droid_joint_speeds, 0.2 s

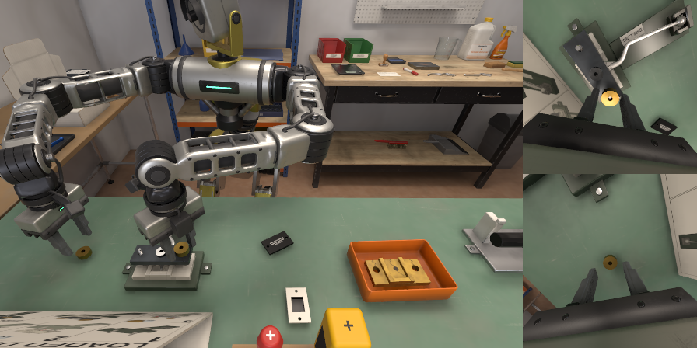R joints 91 38 -94 78 -88 87 -48, 528 -215 918, 0 0 -100, 100 -2 0, 46. L joints 88 12 -84 70 -93 94 -65, 517 35 943, 0 0 -100, -84 54 0, 38. Torso joints 383. Base. Camera 811 259 1384, -78 -15 -60, -19 98 0

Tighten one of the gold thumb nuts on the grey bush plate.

[0.00, 0.00, 0.00, 0.00, 0.00, 0.00, 0.00, 0.58, -0.01, -0.01, 0.02, 0.00, -0.03, 0.02, 2.09, 0.66, 0.000, 0.000, 0.000, 0.00]
